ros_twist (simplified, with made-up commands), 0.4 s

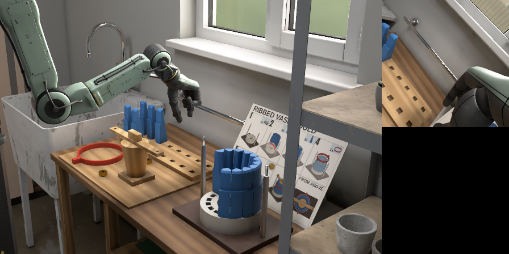R 574 -189 256, 6 -10 -99, 100 1 6, 22, tips 20 28 148, 20 85 150, 8 52 89, -13 48 79. Camera -701 -1155 814, 75 56 -35, 59 -80 0

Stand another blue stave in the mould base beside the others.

twist: {linear: {x: 0.137, y: 0.191, z: -0.023}, angular: {x: 0.01, y: -0.01, z: -0.19}}
gripper: {position: 0.022}
thumb: {thumb_x: 0.000, thumb_y: 0.000, thumb_z: 0.000}
index: {index_x: 0.000, index_y: 0.000, index_z: 0.000}
middle: {middle_x: 0.000, middle_y: 0.000, middle_z: 0.000}
ring: {ring_x: 0.000, ring_y: 0.000, ring_z: 0.000}
